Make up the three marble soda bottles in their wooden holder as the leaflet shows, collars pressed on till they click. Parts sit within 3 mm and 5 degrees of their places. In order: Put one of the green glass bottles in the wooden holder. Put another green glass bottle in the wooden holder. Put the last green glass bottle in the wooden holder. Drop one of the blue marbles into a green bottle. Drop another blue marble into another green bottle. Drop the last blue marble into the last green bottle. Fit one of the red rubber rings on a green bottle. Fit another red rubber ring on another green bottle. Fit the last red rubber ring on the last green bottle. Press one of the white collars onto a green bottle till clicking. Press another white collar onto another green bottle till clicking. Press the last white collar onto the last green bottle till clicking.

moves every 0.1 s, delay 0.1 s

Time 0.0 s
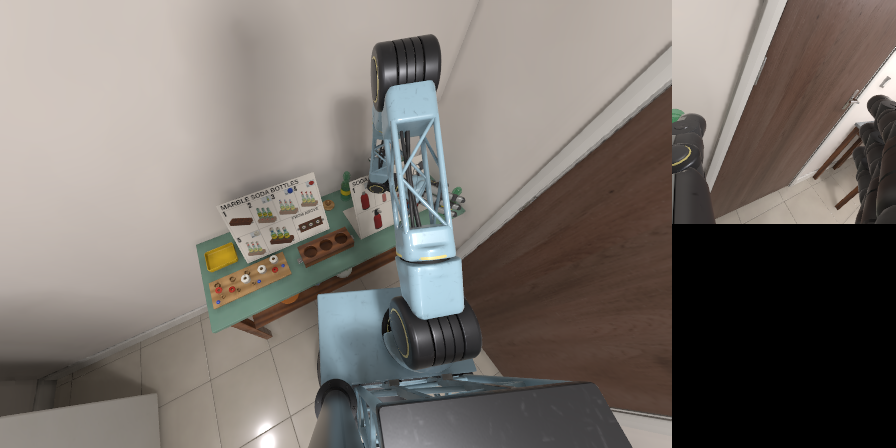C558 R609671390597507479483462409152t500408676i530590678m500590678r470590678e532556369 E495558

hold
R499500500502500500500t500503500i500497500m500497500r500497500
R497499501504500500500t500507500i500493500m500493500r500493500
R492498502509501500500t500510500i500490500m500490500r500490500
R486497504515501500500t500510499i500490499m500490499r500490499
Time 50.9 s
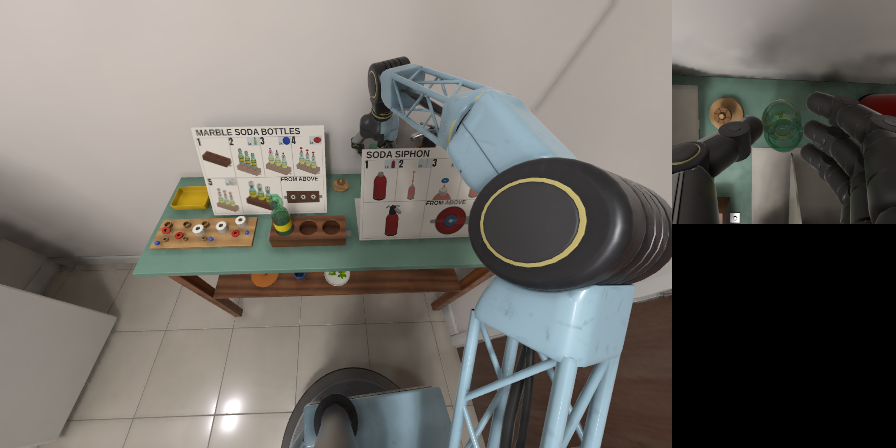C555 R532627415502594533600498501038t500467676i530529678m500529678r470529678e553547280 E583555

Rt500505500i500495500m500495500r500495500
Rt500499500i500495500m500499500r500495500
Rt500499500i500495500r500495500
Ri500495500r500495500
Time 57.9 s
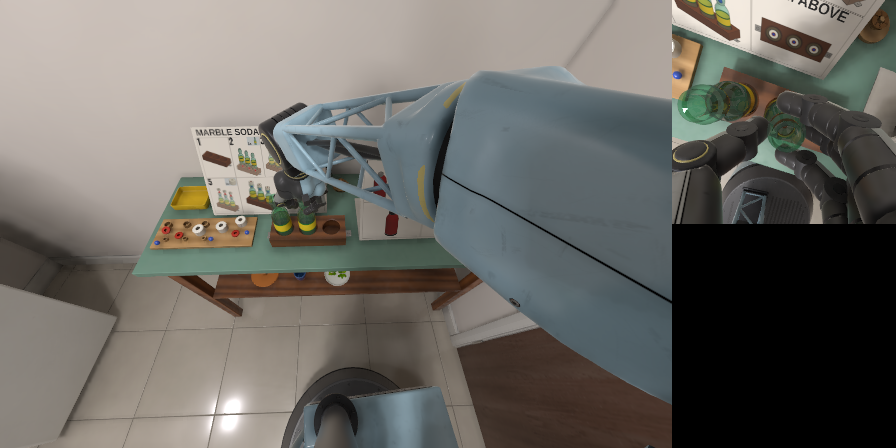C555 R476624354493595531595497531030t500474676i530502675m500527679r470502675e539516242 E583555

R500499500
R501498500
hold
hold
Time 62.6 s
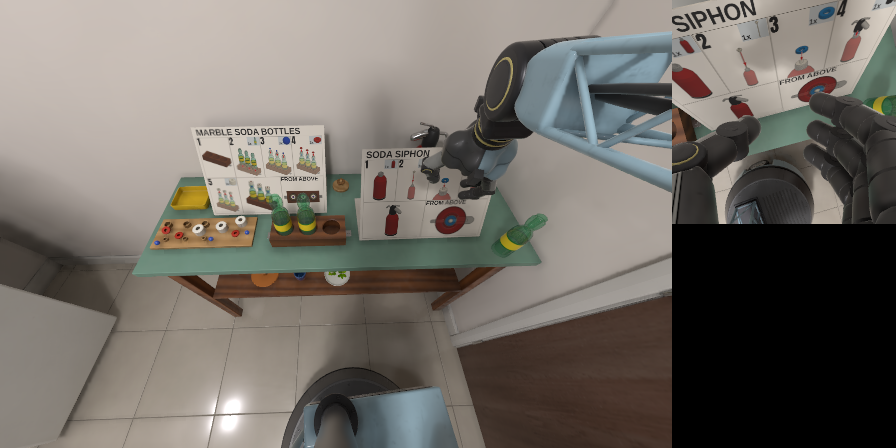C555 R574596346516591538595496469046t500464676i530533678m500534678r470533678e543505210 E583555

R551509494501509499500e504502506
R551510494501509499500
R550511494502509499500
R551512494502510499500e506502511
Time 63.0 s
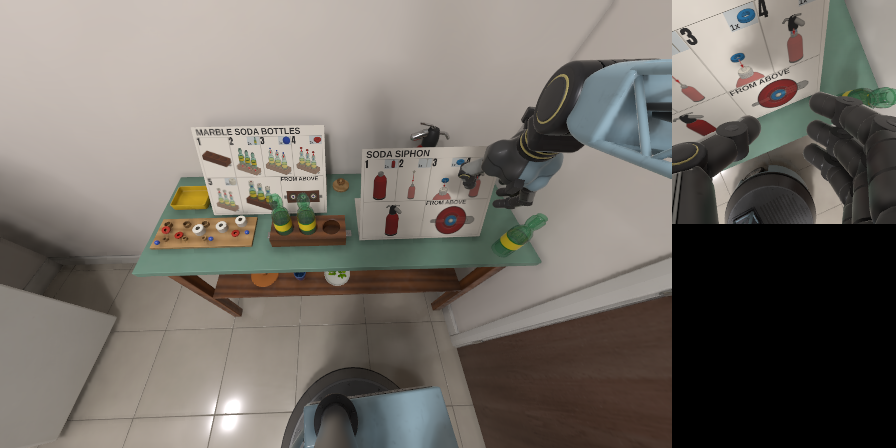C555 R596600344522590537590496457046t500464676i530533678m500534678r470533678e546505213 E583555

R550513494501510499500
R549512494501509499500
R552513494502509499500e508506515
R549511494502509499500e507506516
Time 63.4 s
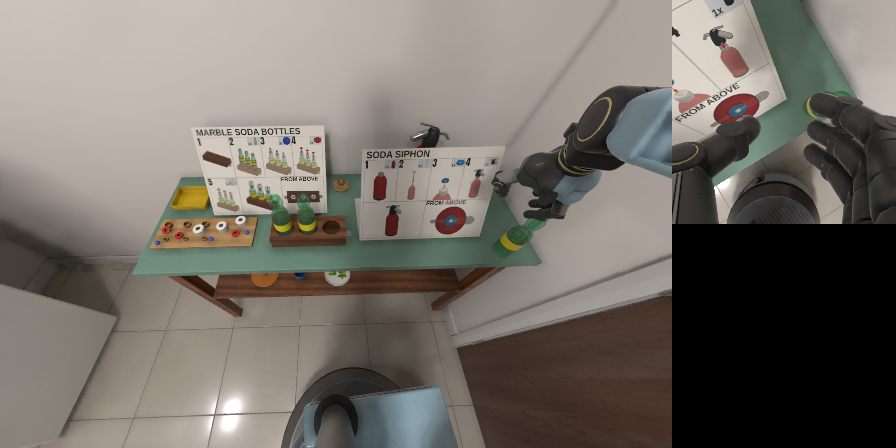C555 R616605341526590535584497446046t500464676i530533678m500534678r470533678e549507217 E583555

R543511495501509499500
R537510496501507499500
R529510497501505499500e505505512
R517511498501503499500
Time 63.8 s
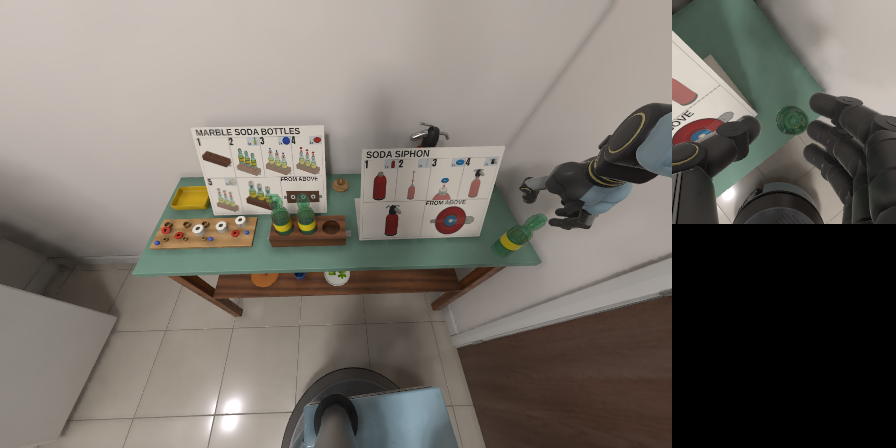C555 R634610339531589534577497436046t500464676i530533678m500534678r470533678e553509224 E583555

R507512499
R503507499
R501502499500501500500
hold
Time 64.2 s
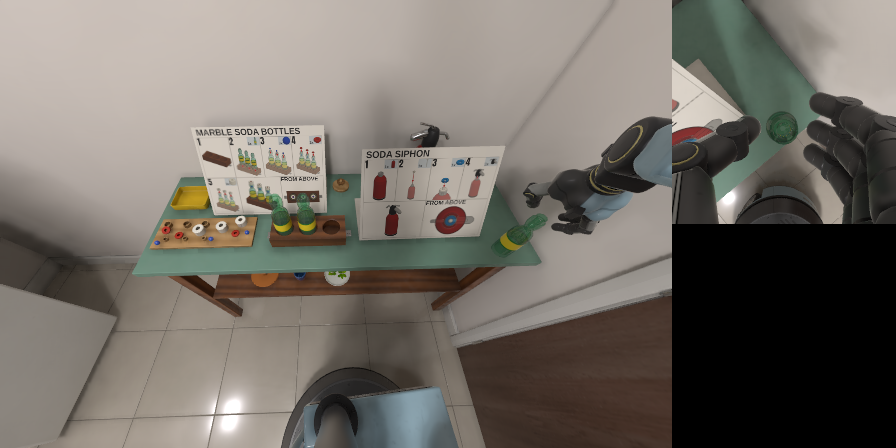C555 R638614339532589533576497435046t500464676i530533678m500534678r470533678e554511227 E583555

hold
hold
R500502499
R500504498
R500505498
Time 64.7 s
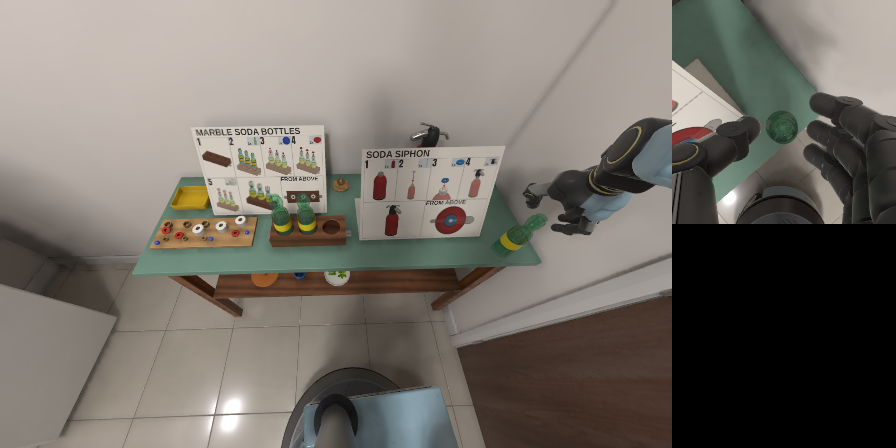C555 R638615339532589533575497434046t500464676i530533678m500534678r470533678e554511227 E583555

R500505497
R500506497
R500506498
R500505499
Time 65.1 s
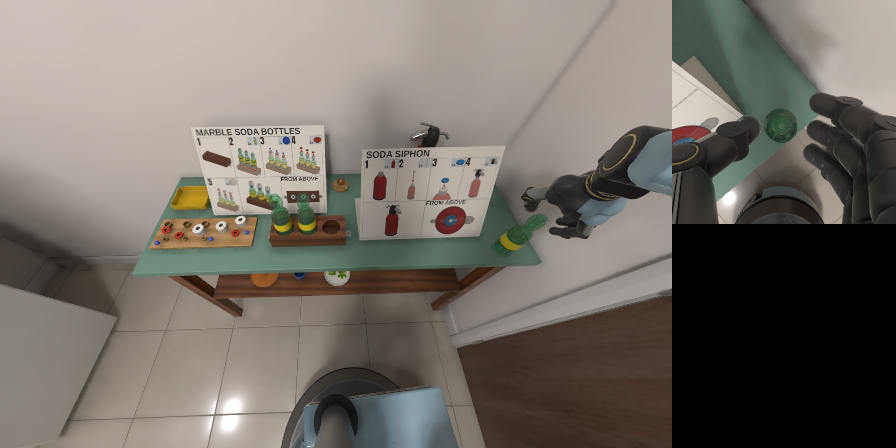C555 R638617338532589533575497434046t500464676i530533678m500534678r470533678e554511228 E583555

R500505499
R500505499
R500505500
R500506500
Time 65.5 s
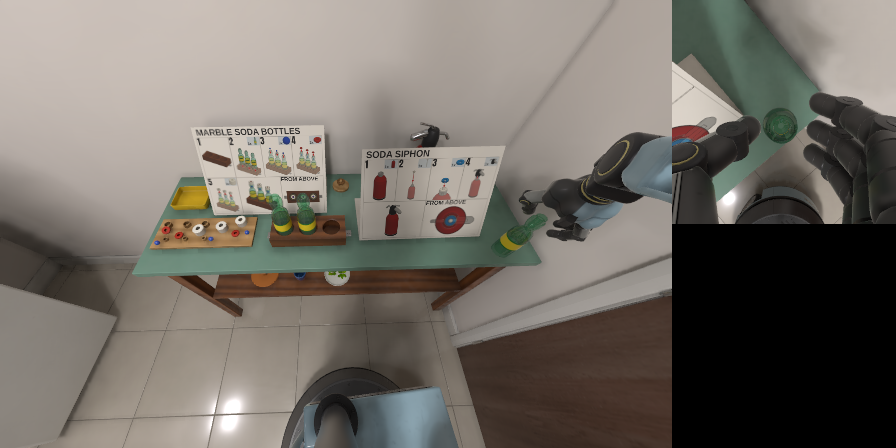C555 R638620338532589533575497434046t500464676i530533678m500534678r470533678e555511228 E583555

R500506499
R500505499
R499505499
R499505500
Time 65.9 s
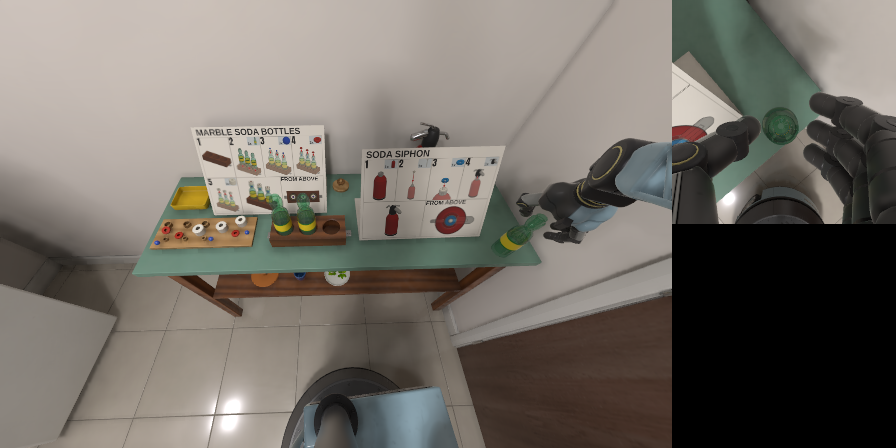C555 R637622337532589533575497434046t500464676i530533678m500534678r470533678e555512229 E583555

R500505500
R501505500
R500506500
R500506500
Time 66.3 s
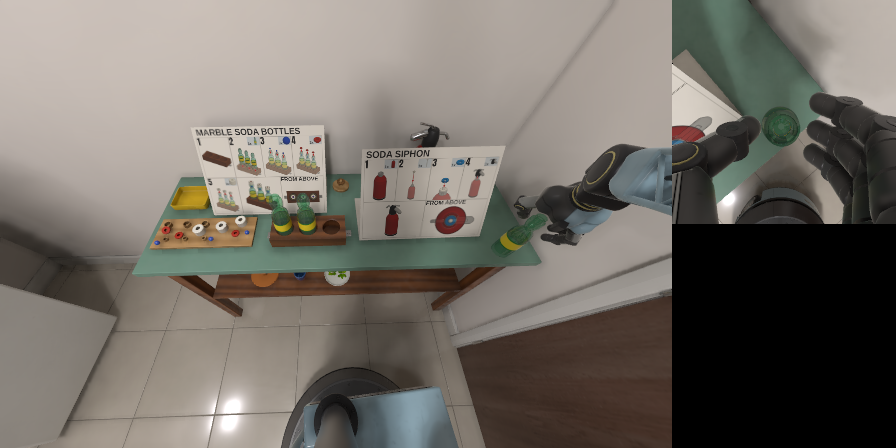C555 R638624337532589533575497434046t500464676i530533678m500534678r470533678e555512230 E583555

R500505500
R500505499
hold
hold
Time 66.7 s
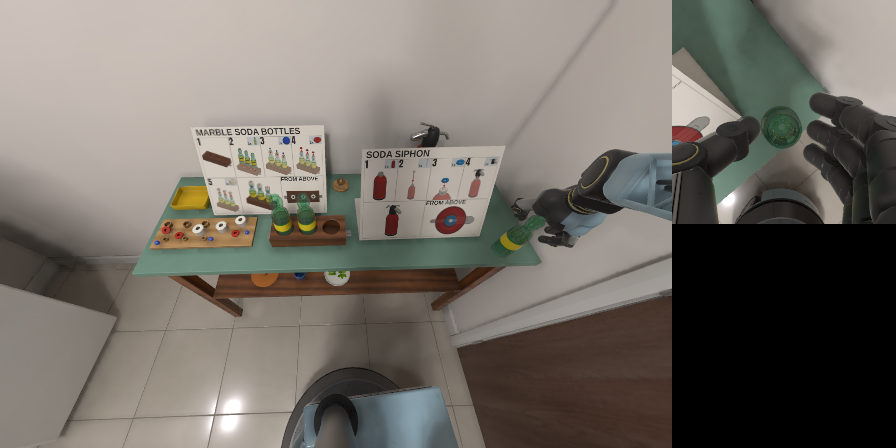C555 R637627337532589533575497434046t500464676i530533678m500534678r470533678e556512231 E583555

R500500500
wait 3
Rt500503500i500498500m500497500r500496500
Rt500505500i500496500m500495500r500494500
Rt500505500i500496500m500495500
Rt500505500i500496500m500495500r500494500
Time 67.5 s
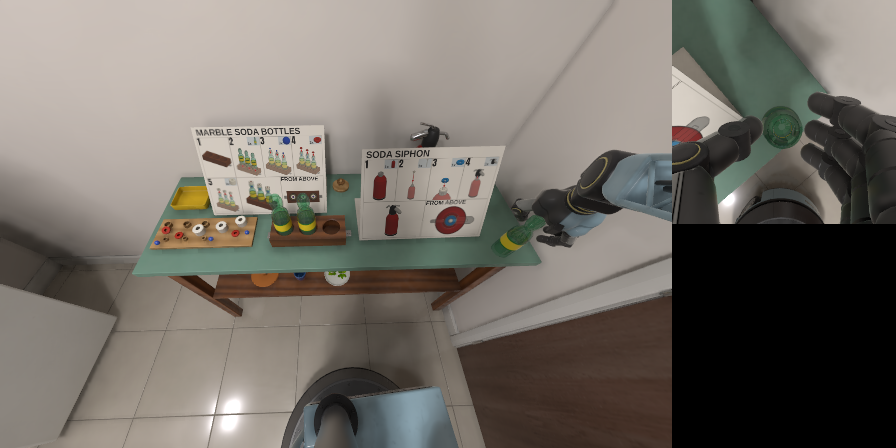C555 R637627337532589533575497434040t500467676i530530678m500530678r470529678e556512231 E583555

Rt500505500i500496500m500495500r500494500
Rt500500499i500496500m500495500r500494500
Rt500499500i500496501m500499500r500494500
Ri500496501r500494500
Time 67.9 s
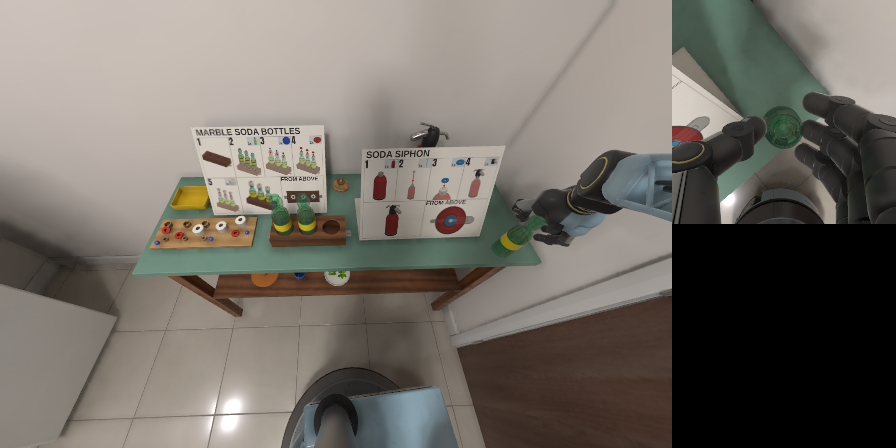C555 R637627337532589533575497434034t500469676i530526678m500526678r470523678e556512231 E583555

Ri500495500m500501500r500494500
Ri500494500r500494500
Ri500494500r500494500
Ri500494500r500494500
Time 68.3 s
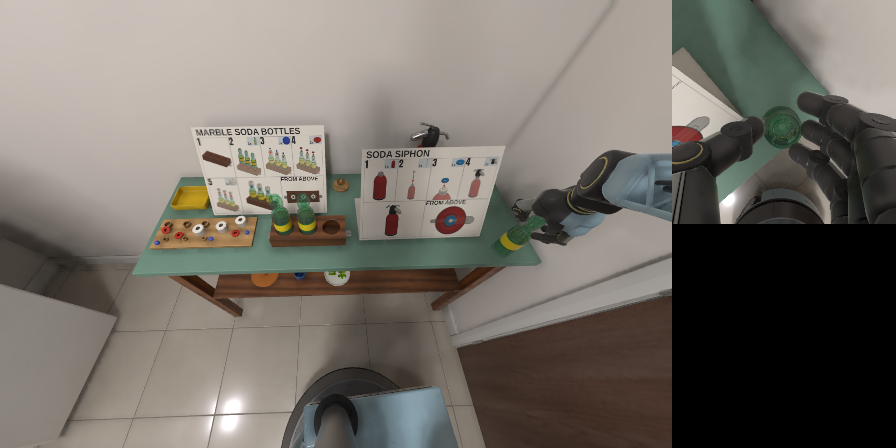C555 R637627337532589533575497434035t500468676i530519678m500527678r470515679e556512231 E583555

Ri500494500r500494500
Ri500494500r500494500
Ri500494500
Ri500494500
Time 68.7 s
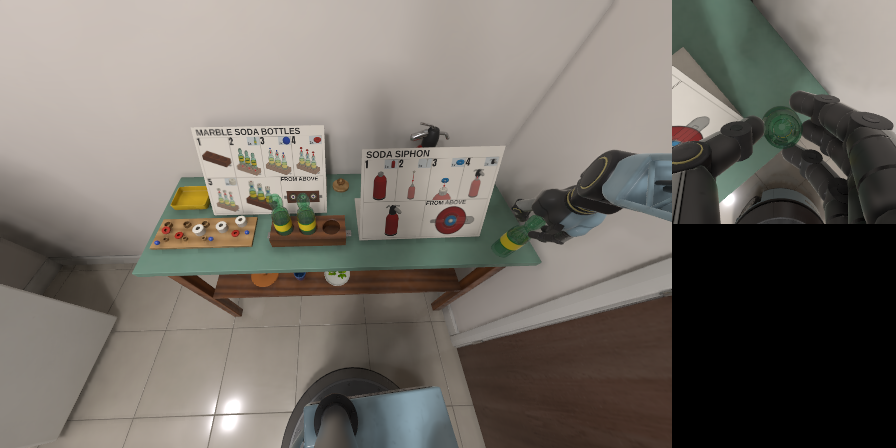C555 R637627337532589533575497434035t500468676i530513679m500527678r470509679e556512231 E583555

Rt500503499i500499499m500498499r500498499
Rt500508498i500498498m500496499r500496498
Rt500512496i500496497m500493498r500494497
Rt500509497i500497498m500494498r500496498
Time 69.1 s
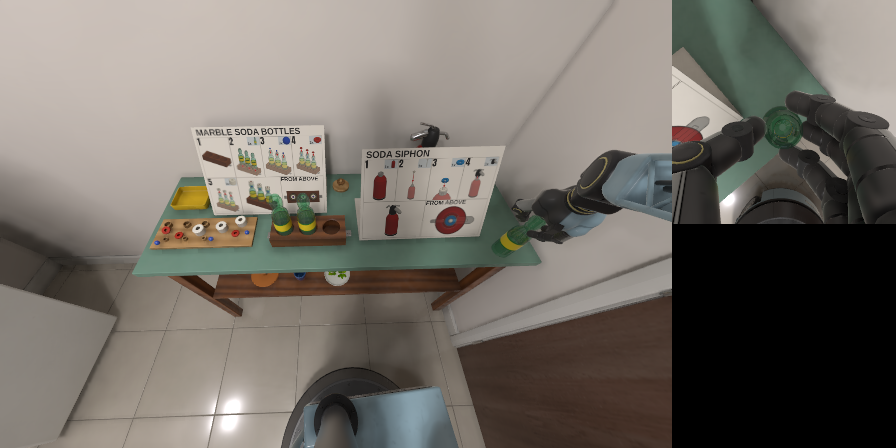C555 R637627337532589533575497434032t500471675i530509677m500527678r470504677e556512231 E583555

Rt500508498i500497499m500493498
Rm500492498r500499500
hold
Rt500508498i500497499r500499500
Rm500491498
R500496499t500509498i500496499r500499500
R499489500m500490498
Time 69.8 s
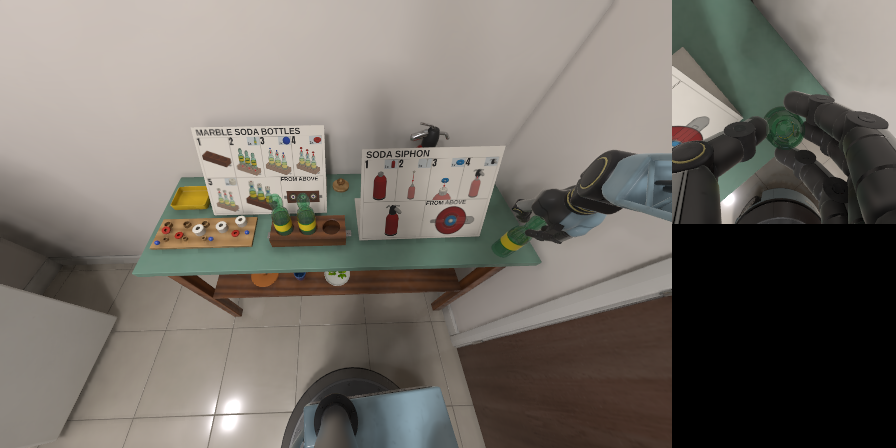C555 R637626337532589533575497434031t500473675i530508677m500527678r470501676e555512231 E583555

R496480500500499500500t500510497m500489497r500498499
R491474500500498500500t500511496m500488496
R486473501500497500500i500497499
R480478502500496500500i500496499m500487497r500498500
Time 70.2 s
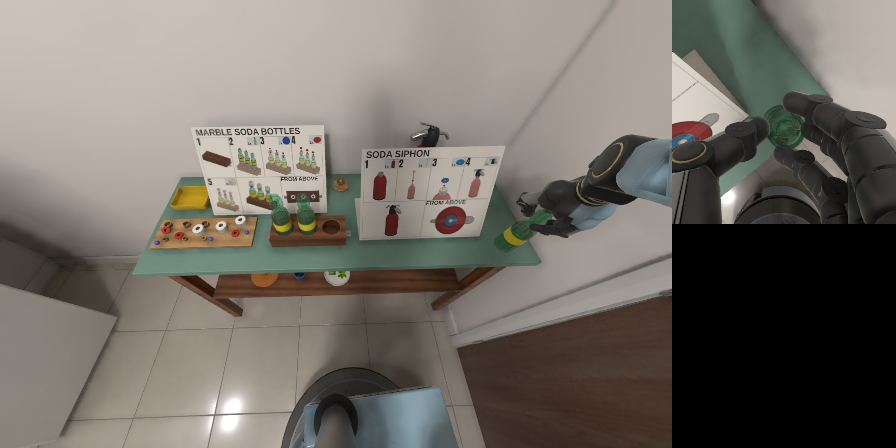C555 R635618338531589534577497436031t500473675i530507677m500527678r470500675e554511228 E583555

R475483502500496500500
R473487501500495500500
R472489501500495500500t500511497m500486496
R472489502500495500500
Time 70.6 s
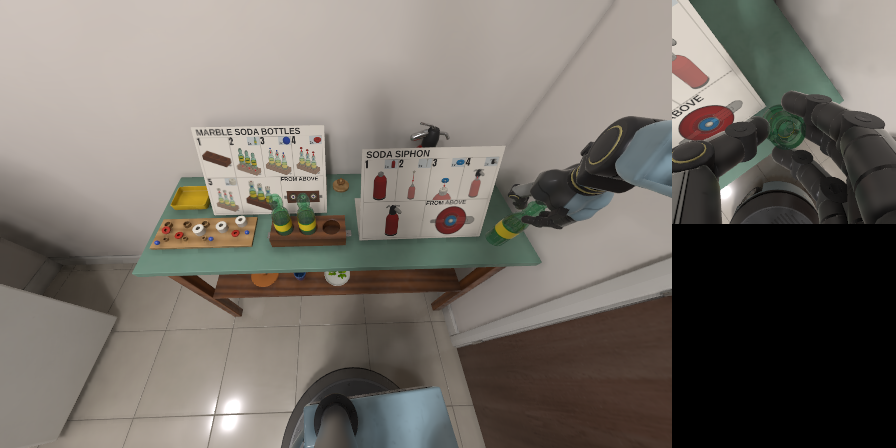C555 R624612338529589536581497441030t500474675i530506677m500528679r470498675e550508222 E583555

R471489503500495500500
R472489502500495500500
R473490502500495500500
R472489502500495500500m500485495
